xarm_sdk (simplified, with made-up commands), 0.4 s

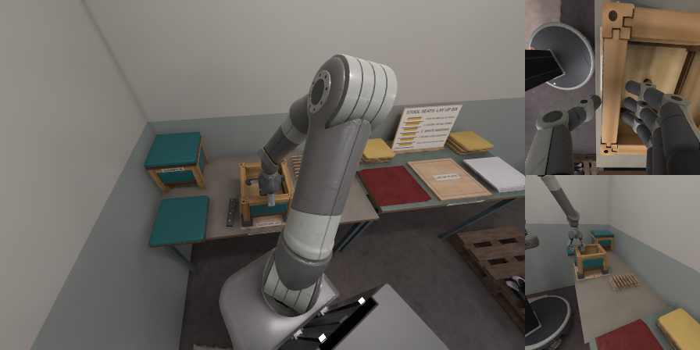R 414 -169 238, 2 -1 -100, 91 -41 3, 38, tips 0 -32 176, 30 30 178, 0 29 178, -30 30 178. Base. Head -32 49. Camera 7 115 970, 56 -34 -75, -52 -85 0
arm.set_servo_cartesian([414.3, -169.0, 238.1, 178.4, 0.1, 66.0])
arm.set_gripper_position(212)
arm.move_thumb(0.0, -31.9, 175.6)
arm.move_index(30.3, 29.7, 177.8)
arm.move_middle(0.0, 29.4, 177.9)
arm.move_ring(-30.3, 29.7, 178.4)
base.move(0.0, 0.0, 0.0)
head.move(-31.5, 49.0)

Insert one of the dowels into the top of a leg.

arm.set_servo_cartesian([414.2, -168.8, 259.4, 178.4, 0.1, 66.0])
arm.set_gripper_position(227)
arm.move_thumb(0.0, -33.2, 175.5)
arm.move_index(30.3, 30.8, 177.8)
arm.move_middle(0.0, 30.5, 177.9)
arm.move_ring(-30.3, 31.1, 178.4)
head.move(-31.3, 49.0)
